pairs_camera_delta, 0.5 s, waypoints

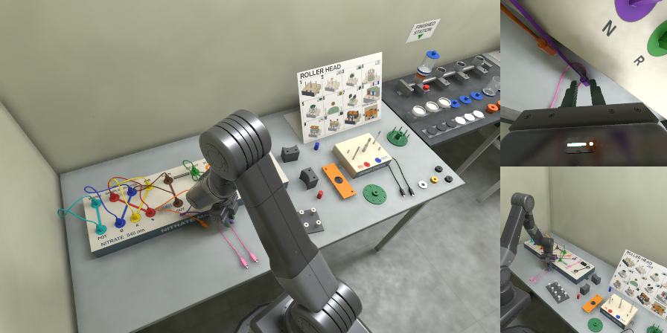R -73 187 1085, 13 65 75, 40 -72 57, 24. Base. Camera 1009, 5 -60 -80

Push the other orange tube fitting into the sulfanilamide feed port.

position x=-57 y=-26 z=-59 rotation rx=+10.9 ry=+5.8 rz=+8.2 | base forward=+0 left=+0 turn_left=+0.0
